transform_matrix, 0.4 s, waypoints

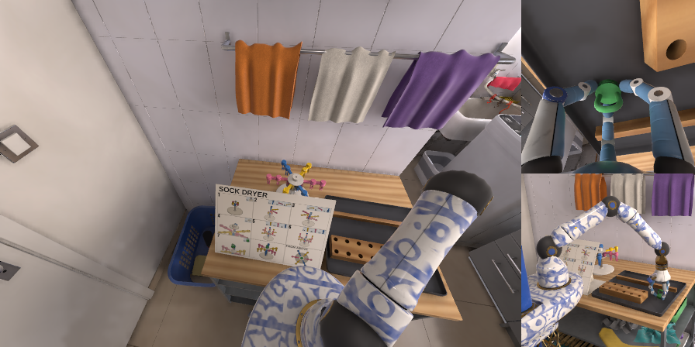R 423 -388 19, 0 0 -100, 74 67 0, 37, tips 0 -27 147, 24 14 146, -22 12 146. Base. Camera 18 164 798, 66 11 -74, 17 -99 0
matrix: -0.668 0.744 0.000 0.423 0.744 0.668 0.002 -0.388 0.001 0.001 -1.000 0.019; gripper: 0.037; thumb: 0.000 -0.027 0.147; index: 0.024 0.014 0.146; middle: -0.022 0.012 0.146
base: 0.000 0.000 0.000

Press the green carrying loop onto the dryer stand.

matrix: -0.669 0.743 0.001 0.423 0.743 0.669 0.003 -0.388 0.001 0.003 -1.000 0.018; gripper: 0.018; thumb: 0.000 -0.010 0.140; index: 0.003 0.002 0.137; middle: -0.002 0.001 0.136
